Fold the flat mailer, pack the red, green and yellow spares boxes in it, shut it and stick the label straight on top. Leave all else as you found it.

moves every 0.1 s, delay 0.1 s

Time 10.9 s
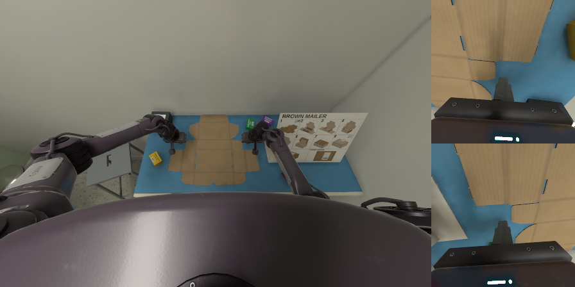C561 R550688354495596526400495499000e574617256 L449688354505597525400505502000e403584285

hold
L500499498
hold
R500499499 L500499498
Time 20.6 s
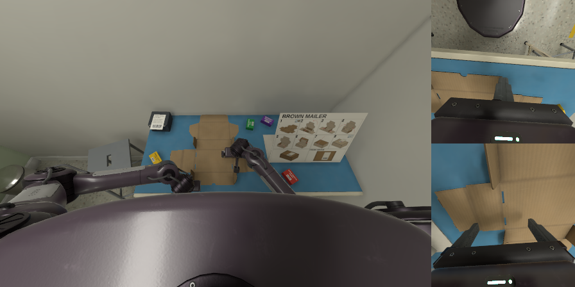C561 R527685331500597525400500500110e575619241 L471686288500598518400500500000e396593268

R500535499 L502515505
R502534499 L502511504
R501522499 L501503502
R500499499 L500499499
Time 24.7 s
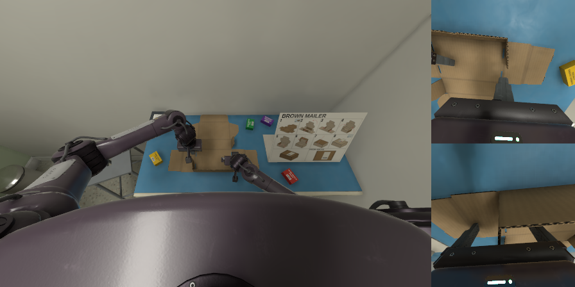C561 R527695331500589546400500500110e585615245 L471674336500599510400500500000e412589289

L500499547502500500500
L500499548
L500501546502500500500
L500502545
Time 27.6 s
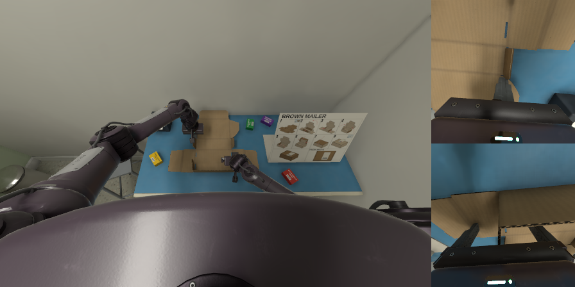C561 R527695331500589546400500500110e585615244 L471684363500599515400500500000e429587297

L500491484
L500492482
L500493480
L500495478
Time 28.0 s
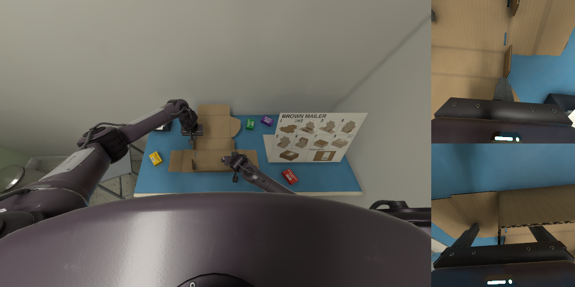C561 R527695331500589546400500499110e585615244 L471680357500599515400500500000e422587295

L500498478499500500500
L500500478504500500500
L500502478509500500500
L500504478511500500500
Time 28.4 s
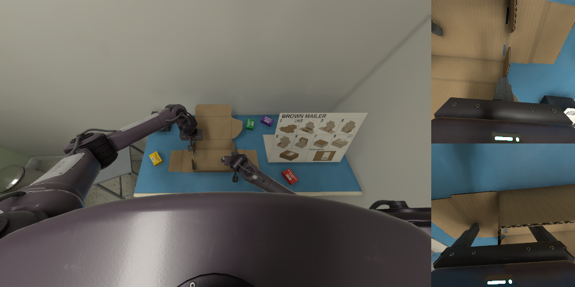C561 R527695331500589546400500499110e585615245 L471678349500597523400500500000e413589289

R501509499500501500500 L500506480511500500500
R501507504505501500500 L500508480509500500500
R501504509510501500500 L500508481506500500500
R501502512512501500500 L500506488503500500500
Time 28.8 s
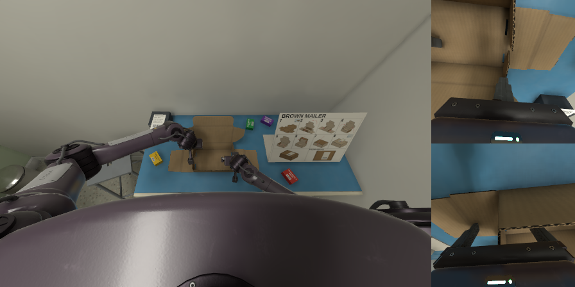C561 R527695334500586552400500500110e586615246 L471679341500593537400500500000e405590283

R501500509512500500500
R501498504509500500500
R502498500
R501499499
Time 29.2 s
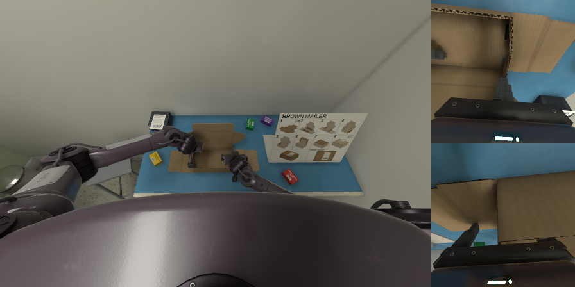C561 R527693336500580560400500500110e587614246 L472679340500593538400500499000e405590281

R501500499
hold
R500501499501500499460
R500501499501500499460
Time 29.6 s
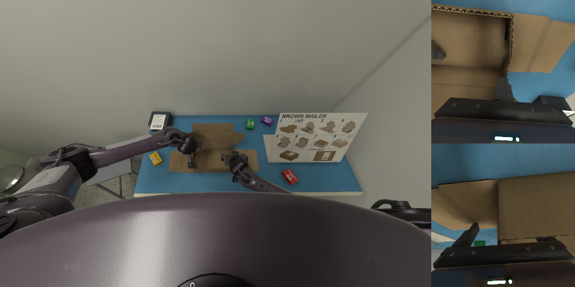C561 R527693335500579561400500500110e587614246 L471680340500593538400500499000e404590281

R500501499501500500460
hold
hold
R501502499500500500460
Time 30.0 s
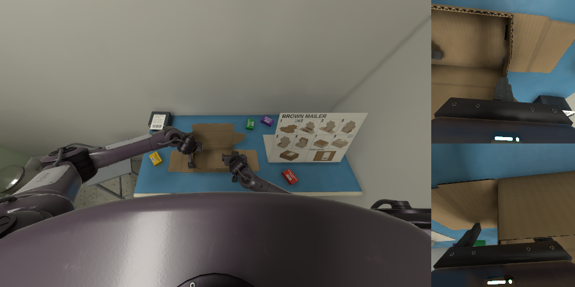C561 R527693336500579561400500500087e587614246 L471680340500593538400500499000e404590281

R501502499500500500460
R500501499501500500460
R500501499501500500460
R500502499500500500460
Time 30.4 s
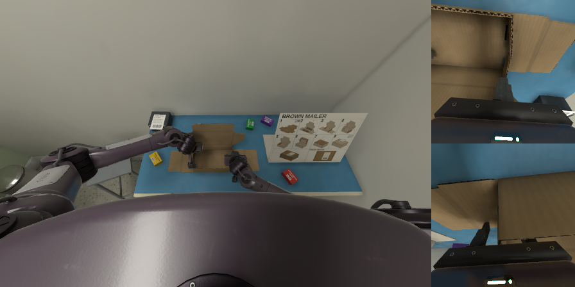C561 R527693335500579561400500500045e587614246 L471680340500593538400500499000e404590281

R501502499500500500460
R501501499501500500469
hold
R501502499
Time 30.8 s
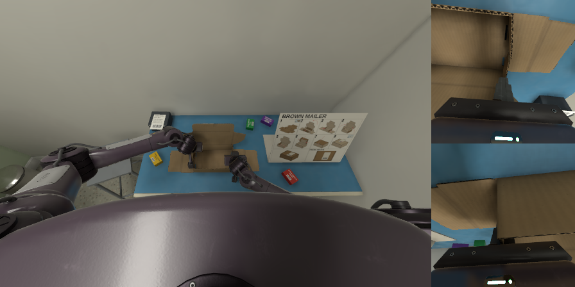C561 R527693335500579561400500500003e587614246 L472680340500593538400500499000e405590281

hold
hold
L490490486500502498500e482490493
R502501499 L479480473501503494500e462480479
R502494499 L472483468502504490500e453474466
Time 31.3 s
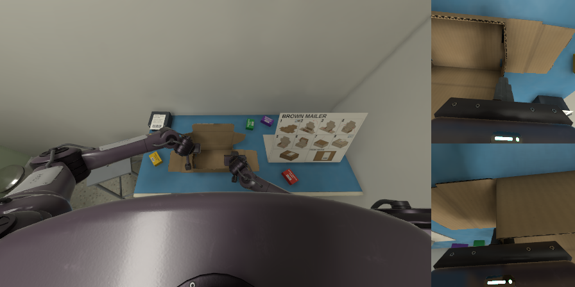C561 R526693335500579561400500500002e587614246 L467675334504592538400504502000e396586277

R501485499 L470493464502506487500e454472457
R500476499 L476499458503507485500e460472454
R501471497e512494502 L483500454503507484500e469473456
R501469495 L489501453502507484500e477475461
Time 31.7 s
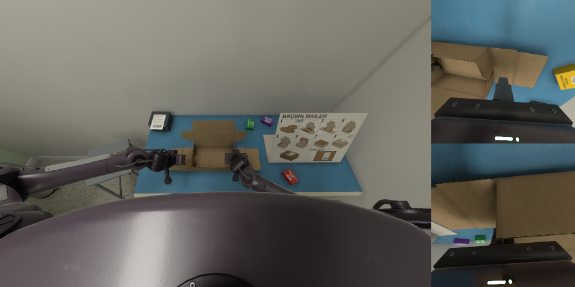C561 R527684335500579562400500500002e592612246 L457674316527588540404525511000e379573258

R501468494 L491500454501506484500e484477468
R501466492 L490496458498505484500
R501466489 L488492465495505484500
R501478492 L486501478492505485500
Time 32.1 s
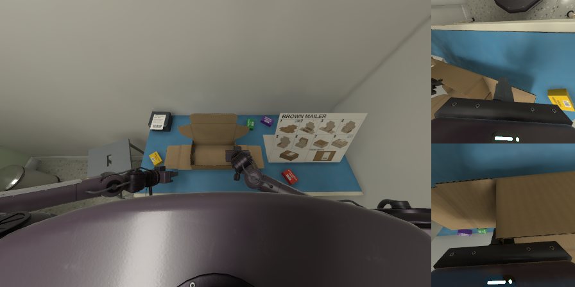C561 R527669332500579562400500500002e597609246 L452673299550579534414547518000e373563246

L486513490489504486500
L486516499488503487500
L485514502487503487500
L485513501487504487500
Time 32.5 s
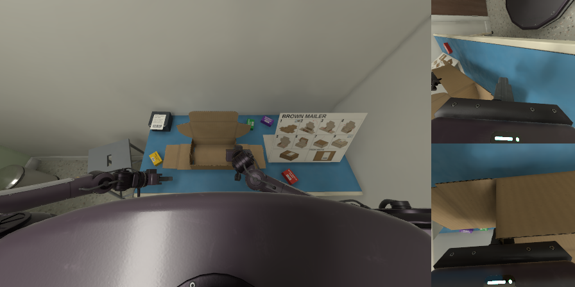C561 R527668331501579561400500500002e598609246 L445679297568572518426567512000e374565248

L485513501488504487500
L486512501487503488500
L487511502488503489500
L492506501493502493500
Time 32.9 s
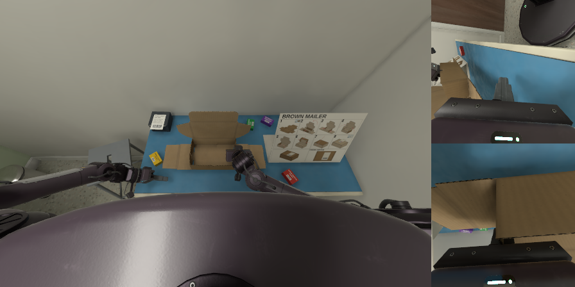C561 R527668331500579562400500500002e598609246 L438684298580559501441580501000e378574256

hold
L501499499500500500500
hold
hold
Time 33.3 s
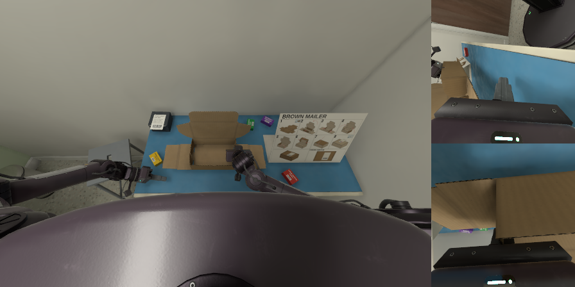C561 R527668331500579562400500500002e598609246 L437685298582558500442582500000e379575256

hold
hold
L502499500
hold
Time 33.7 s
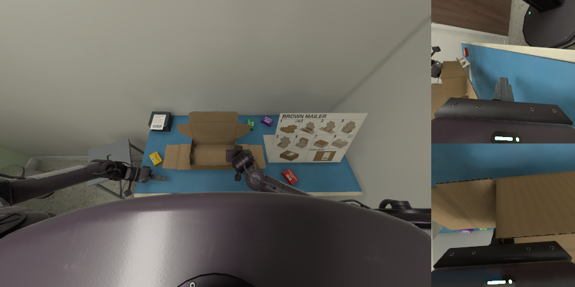C561 R527668331500579562400500500002e598609246 L437685298582558500442582500000e379575256

hold
hold
L506499520
L512499542
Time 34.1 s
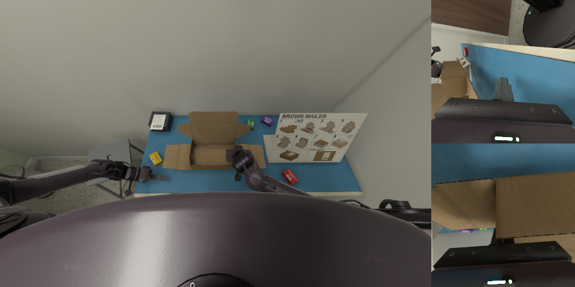C561 R527668331500579562400500500002e598609246 L438685302582558500442582500000e380576259

L515498552
R501502500 L515498548500500500500
R500513498 L514496531
R500526497 L512494512500500500537
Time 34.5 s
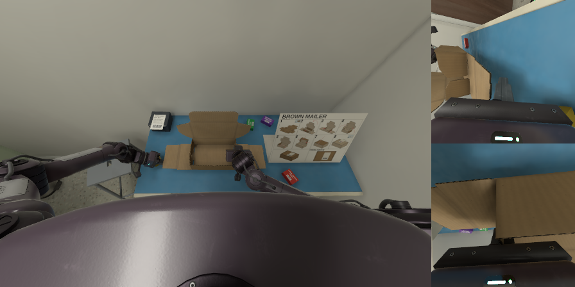C561 R527670331500579561400500501002e597609245 L444684320582557499443582500000e388581269

R500535496 L510496504
R500538497500499500500 L511499503
R501535499 L510499505e504500506
R501531499 L511498506
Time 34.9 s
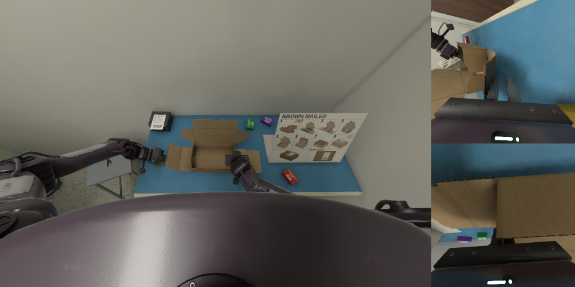C561 R527686331499579562400498501003e593612244 L448683323582557500443582500030e389581272

R501524499 L515497504
R501516498500499498500 L518497500
R501507498 L522492498
R501504498 L526488499
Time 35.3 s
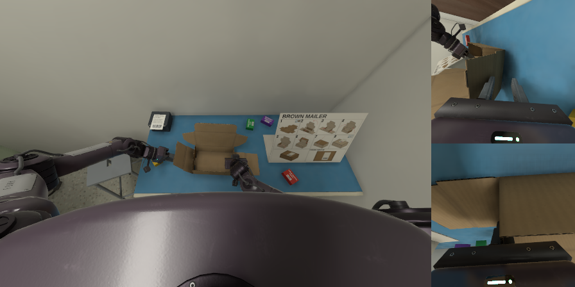C561 R527692331500578562400499501003e590614244 L455682324582557500443582500037e390581272

L529489500500499503500
L529491501501499507500
L524493502504500511500
L518495504507500514500
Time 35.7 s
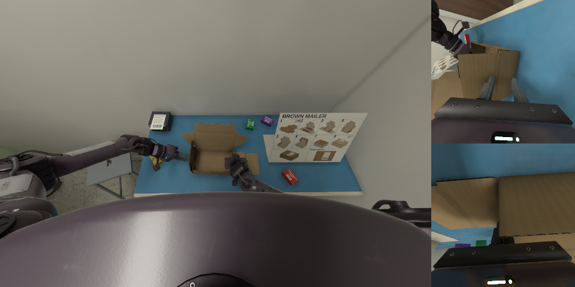C561 R527692331500578562400499501003e589614245 L467678325576565502435576502037e389580272

L513497504509499515500e498493504
L513498505510498515500
L514501506509497516500
L515503505509497516500
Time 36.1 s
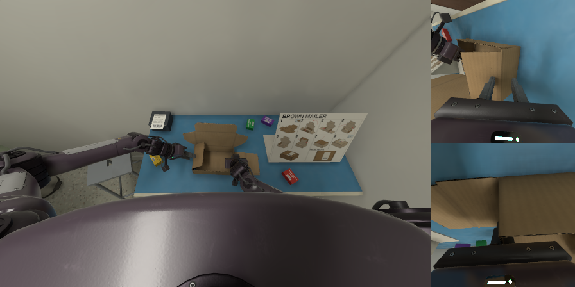C561 R528692332500578562400499501003e590614245 L471678327558580513419557509036e389578273

L515503503510497515500
L512504502509496515500
L506505501509495516500
L503507502509495516500
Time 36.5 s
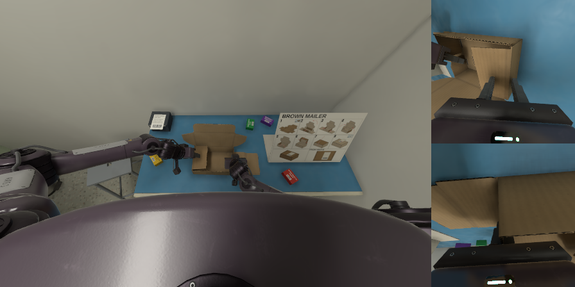C561 R527692332501578562400500501003e589614245 L475679328537589528407536511037e391580276

L501513502509495515500
L501519502509494515500e519514511
L501524502509494514500
L501525502509494513500
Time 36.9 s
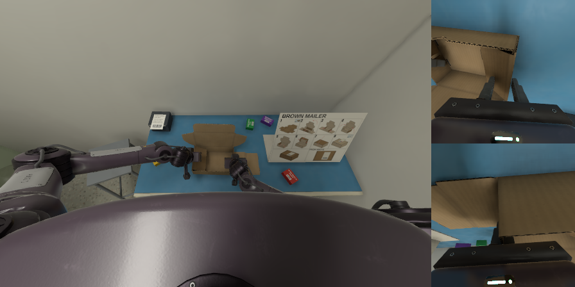C561 R527692332501579562400500501003e589614245 L475685329515589543401513506037e398586279

L500526501509494511500
L499524501508496509490
L497516500505498505500
L494505500502499502480
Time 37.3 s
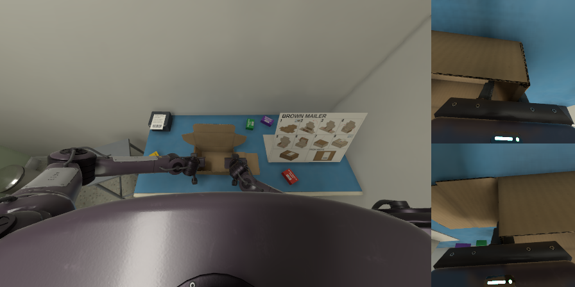C561 R527692332501579562400500501003e589614245 L475693330501585553400501500037e406592281

L492502500
L492501499
L493501499
hold
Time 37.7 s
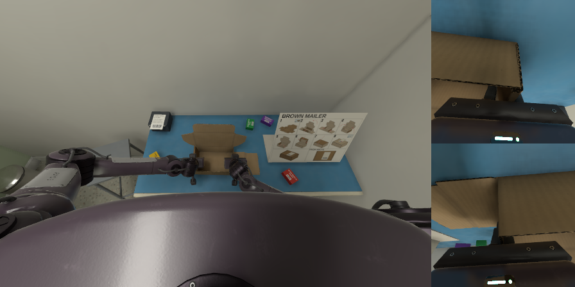C561 R527692332501579562400500501003e589614245 L473693330502585553400502500020e404591281

L497503500
L497503500500500502490
L497503500500500502490
L498503500500500502492
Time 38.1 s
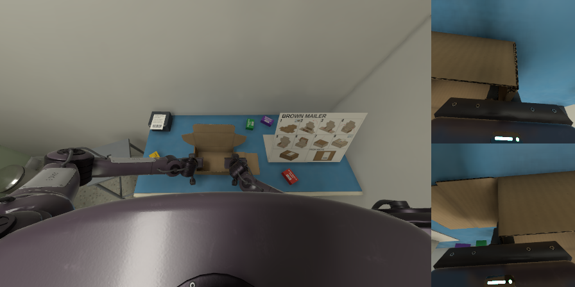C561 R527692332501579561400500501003e589614245 L473693330502585553400502500015e404590281

L499503500500499502493
L500505500500499502494
L501510500500499502495
L502512500500499501507
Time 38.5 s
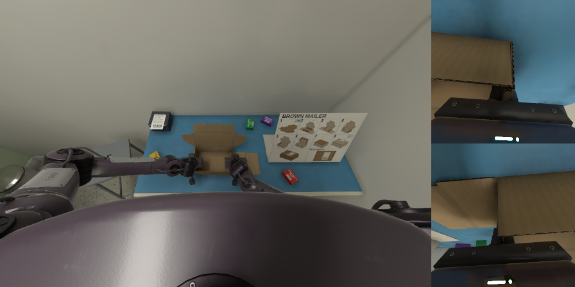C561 R527693332501579561400500501003e589614246 L472693330501585553400500501009e404591281

hold
hold
hold
hold
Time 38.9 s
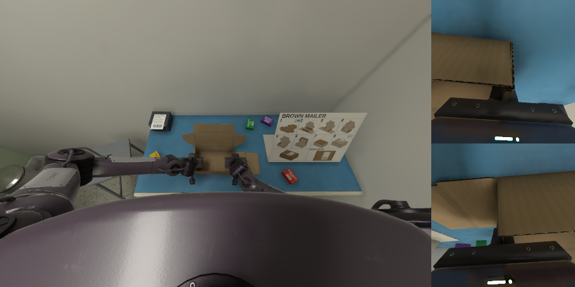C561 R527693332501579561400500501002e589614246 L472694330501585552400500501016e405591281

hold
hold
hold
L501503501e505499505
R500503498500499500523 L501499501502499501484e503498504
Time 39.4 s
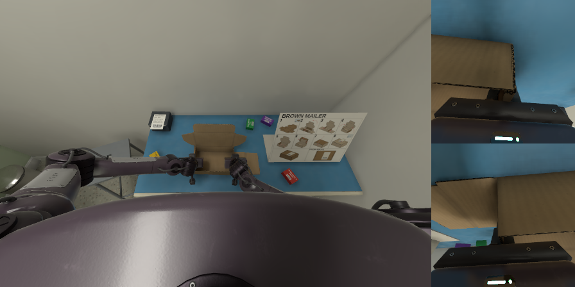C561 R527693332501579561400500501002e589614246 L472694330501586551400501501016e405591282

L501499501
hold
R501503498
hold
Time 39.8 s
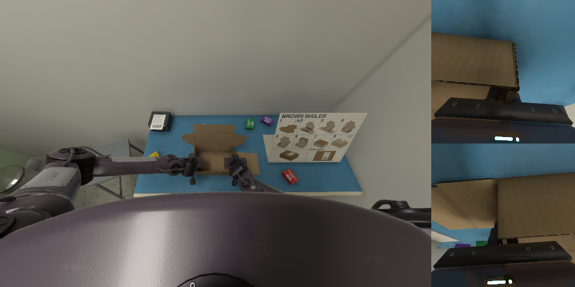C561 R527693331500579561400500501025e589614245 L472694330500585552400500500013e404590281

hold
R501499496
R501485486e512495498
R501471476
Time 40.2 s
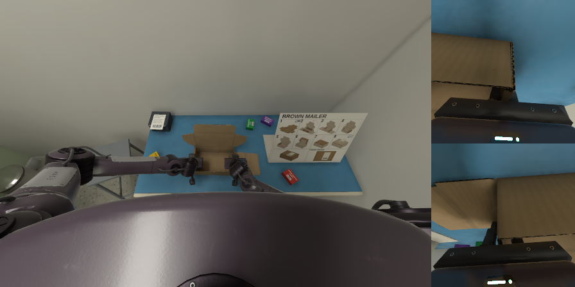C561 R527692330500580561400500500025e591613244 L472694329501585552400500501009e404590281

R502464472501500501500
R503466471500499502496
R507473473498498504500
R512481476497496506491
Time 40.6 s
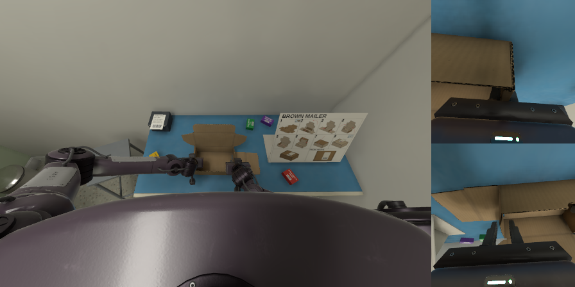C561 R527678318497580561400498498025e601607239 L472694330500585552400500501009e404590281

R516487478496494509500e536469483
R518491477496493512485e538461487
R519494477495492513500
R520495477494492513497
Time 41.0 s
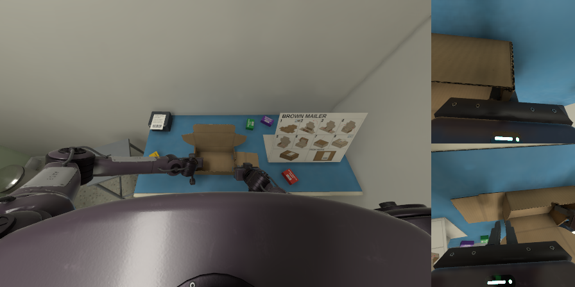C561 R534673308480581555402483490010e617591233 L472694330500585552400500501009e404590281

R520497479493492513500
R519499481492492513500
R518501485491493513500
R518504489491495513495
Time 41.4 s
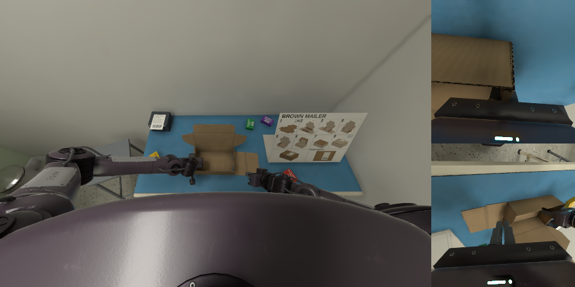C561 R543672299459581542409463482005e627574235 L472694330500585552400500501009e404590281

R516506492491496512500
R514507494491496511500 L500498499
R513508497491496511500 L500488499
R514509499490497511500 L499476500
